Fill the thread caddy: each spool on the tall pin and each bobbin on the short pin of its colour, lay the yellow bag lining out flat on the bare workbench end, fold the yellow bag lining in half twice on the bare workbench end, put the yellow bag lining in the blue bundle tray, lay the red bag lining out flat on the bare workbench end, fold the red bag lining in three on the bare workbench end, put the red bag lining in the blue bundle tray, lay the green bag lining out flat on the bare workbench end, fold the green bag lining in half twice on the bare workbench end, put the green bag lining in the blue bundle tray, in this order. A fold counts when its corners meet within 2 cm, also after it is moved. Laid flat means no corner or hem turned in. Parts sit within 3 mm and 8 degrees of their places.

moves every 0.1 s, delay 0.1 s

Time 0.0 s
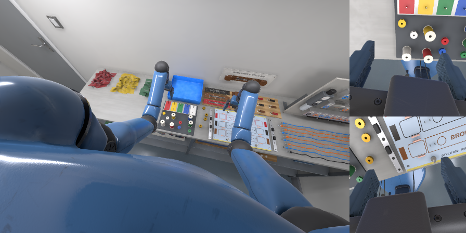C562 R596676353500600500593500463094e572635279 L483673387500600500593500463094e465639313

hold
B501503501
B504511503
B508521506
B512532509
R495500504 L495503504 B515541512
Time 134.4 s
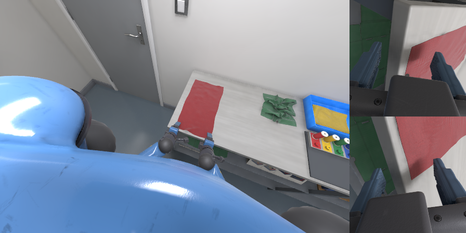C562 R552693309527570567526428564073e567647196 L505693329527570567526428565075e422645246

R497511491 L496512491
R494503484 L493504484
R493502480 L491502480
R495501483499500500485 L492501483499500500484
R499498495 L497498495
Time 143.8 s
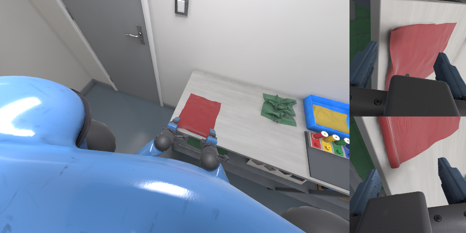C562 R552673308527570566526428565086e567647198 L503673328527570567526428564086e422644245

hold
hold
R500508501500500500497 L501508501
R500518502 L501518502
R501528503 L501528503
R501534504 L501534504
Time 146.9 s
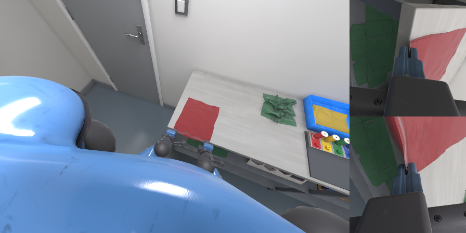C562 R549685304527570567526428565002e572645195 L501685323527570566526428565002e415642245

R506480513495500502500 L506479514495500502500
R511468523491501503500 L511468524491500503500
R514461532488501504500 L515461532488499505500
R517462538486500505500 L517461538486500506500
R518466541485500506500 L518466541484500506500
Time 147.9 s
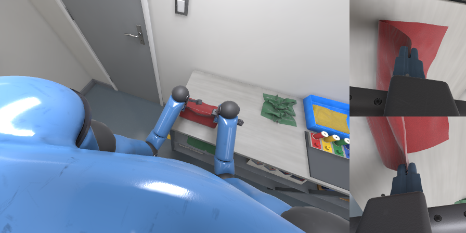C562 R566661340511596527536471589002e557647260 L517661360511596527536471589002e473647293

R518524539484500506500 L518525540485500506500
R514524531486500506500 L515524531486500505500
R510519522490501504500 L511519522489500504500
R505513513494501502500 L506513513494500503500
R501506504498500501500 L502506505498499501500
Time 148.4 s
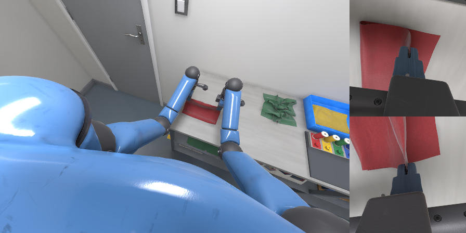C562 R574673357500600500538500593002e562635280 L526673378500600500538500592002e484635313

hold
R499499499500500500500
hold
hold
hold
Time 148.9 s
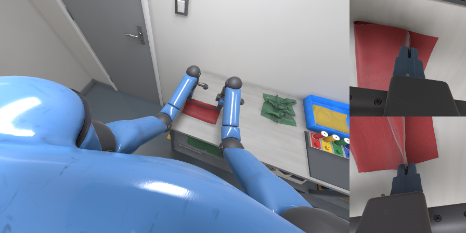C562 R574673358500600500538500593002e563635282 L526673379500600500537500593002e484634314

R503506506 L503506506
R506513513 L505513513
R508518518 L507518518
R509520520500500500524 L508521520500501500524
R508518517 L507518517
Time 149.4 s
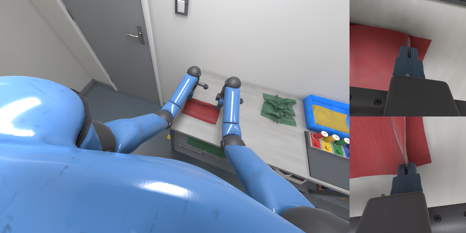C562 R577680364500600500538500593002e564630287 L528680385500600500537501593002e487630319

R505513512 L505513512
R502506506 L502506505
R500500501 L500500501
R500497500 L500497500
R501497501 L501496501
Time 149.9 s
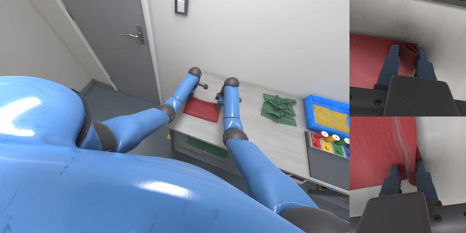C562 R579684368500600500538500593026e565627290 L530684389500600500538500593026e488627322

R503494508 L504494508
R506489512501500500500 L507490512500500500534
R504484499503500499500 L511486499
R501480480505500498500 L514485480
R499478467506500497500 L517485469
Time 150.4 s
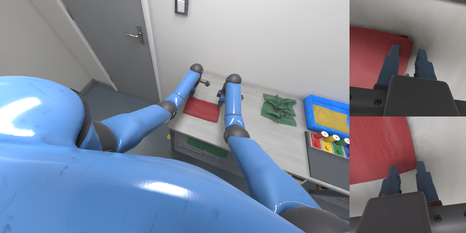C562 R581679369501600503538497593026e565630286 L534680389500600499538501592032e490625321

R499482458508500497500 L521491463
R499488452509500496500 L526499459
R499492448510500495540 L526507461
R495494443513500495540 L521515470
R491496440515500494540 L515521479
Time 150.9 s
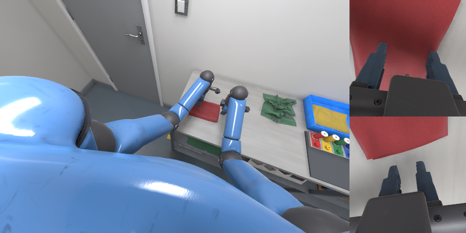C562 R580671345508597521537478590027e560648257 L546679370500600500538500592060e494632310

R485499442517500493540 L507520488
R480502445518500493540 L501517496
R477504448518500492532 L499511499500502499500
R475505451518500492500 L500504498500506499500
R479504460516500494500 L499503495500512500500
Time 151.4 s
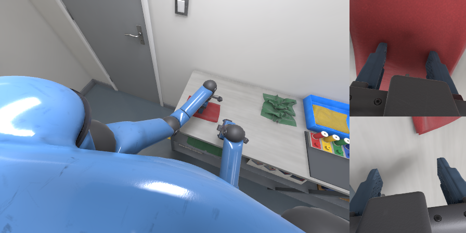C562 R570671316521583551531445577094e554651206 L549687366501600500540500592060e494633308

R485503471512500496500 L499503493500519500500
R492502484507499498500 L499503490500526500500
R497501495502499499500 L498503488500532501500
L497503487500537501500
L496503486500539500500
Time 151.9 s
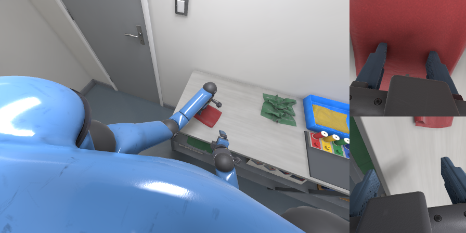C562 R564672305525573563527432568094e559645190 L549687361500600500576500565060e492636304

L495503485499540500500
L495503484500540500500
R500500500 L496503485500540500500
L496503485500541501500
L495503486500541500500
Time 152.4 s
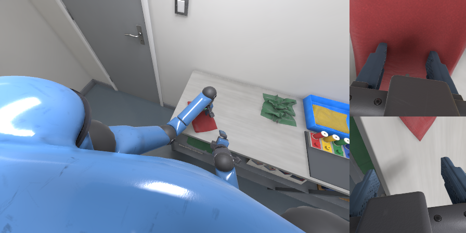C562 R564673305525573563527432568094e559645190 L547687353500600500600500495060e489640299

L494503486499540500500
L494503485499540501500
R500500500 L495503485500540500500
L495503485500541500500
L494503485500541501500
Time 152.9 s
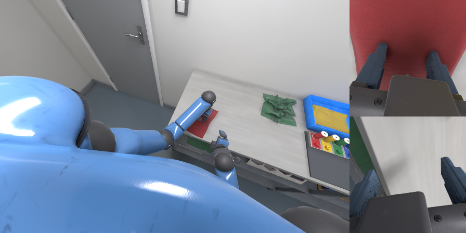C562 R564673305525573563527432568094e559645190 L545687346501600501570500428060e485644293

L494503486499540501500
L494503486499540500500
L494503486500539500500
L494503487500537501500
L494503488500533501500
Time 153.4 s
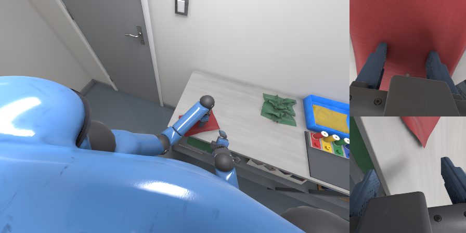C562 R564673305525573563527432568094e559645190 L542687338501600500503500400060e481646289

L495503490500527500500
L496503493500520500500
L498503495500514500500
L498497497500508501500
L498487499500503501534
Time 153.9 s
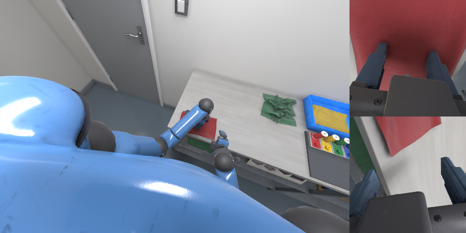C562 R564673305525573563527432568094e559645190 L540687335500600500464500407060e479648287

L494478499504501498500
L485474497509500496500
L474480493516500494500
L464489491523500491500
L459494490527500490500
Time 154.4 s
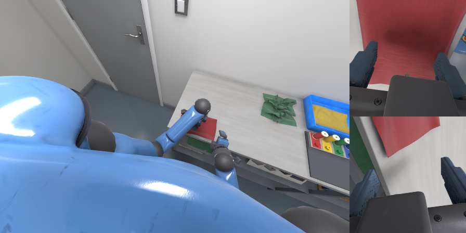C562 R564673304525574563527432568094e559645190 L532677332508598518464520409094e465652275

L458494490527500490500
R495500502 L462493491524500491500
R489500505 L469494493520501492500
R485500506 L477496495515501494500
R485500506 L485497497510500496500
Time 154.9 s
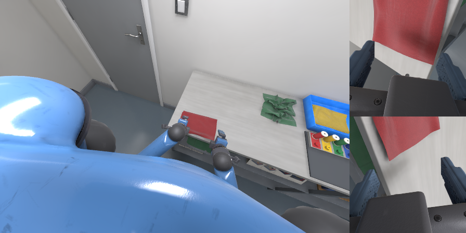C562 R561672306525573563527432568094e562646193 L512673328524578557471562427094e431649253

R489500505 L492498498506500498500
hold
hold
hold
hold
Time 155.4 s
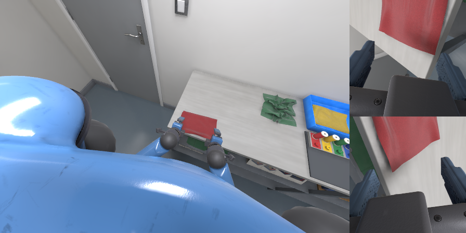C562 R557672307525573563527432568094e563647195 L509672327526573563472568432094e426647251

R501509500 L500510499
R503519502 L500520497501500499500
R504529503499500500500 L500529495503500499500
R504534503499500501500 L500536494503500499500
R503533503 L500535495502500499500
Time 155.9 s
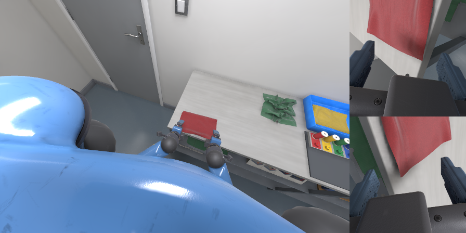C562 R559684309525574562528433569094e562647194 L509685325527571565473571434094e422646251

R503528502 L500529497502500499500
R502522501499500500500 L500522499
R500516499 L500516498
R497509492501500500500 L498509495
R494504485503500499500 L496503491
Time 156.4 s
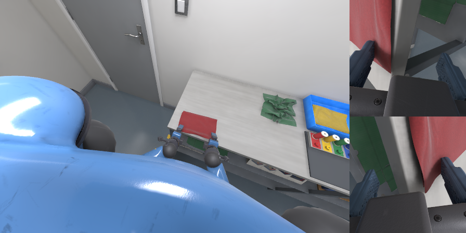C562 R559695308525574563528433568094e562646193 L509695324527569567474573436094e420645251

R492503479502500499500 L494502487
R492503478502500499500 L494502486
R493503480502500499500 L495502488
R494501484502500499500 L496501491
R498495493 L498495496
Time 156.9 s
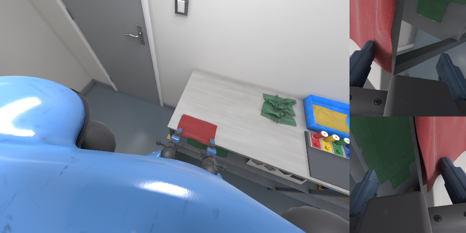C562 R555695298527569567526428564094e573642188 L506695317527569567474573436094e415643254

R502488503 L501488503
R507489518 L507489517
R510495528 L512494529
R511498527 L511498528
R508497520 L507497520
